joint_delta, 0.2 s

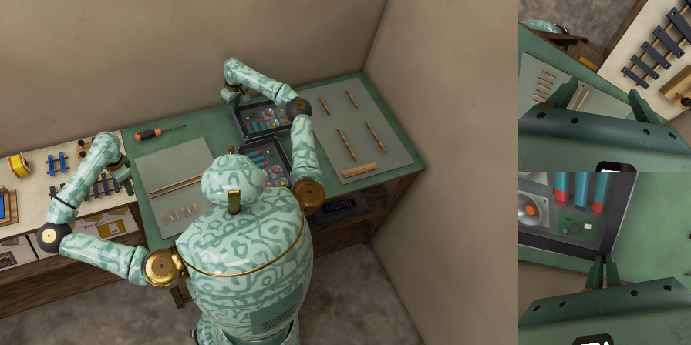R joints 124 33 -101 61 137 -112 47, 690 -279 855, 1 -1 -100, -29 96 -2, 8. L joints 122 51 -79 109 153 -134 32, 524 241 916, 0 0 -100, 98 21 0, 90. Torso joints 121. Base. Camera -295 251 2138, 44 -30 -85, -50 -86 5

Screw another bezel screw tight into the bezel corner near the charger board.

R536492423499533551750492 B500500500
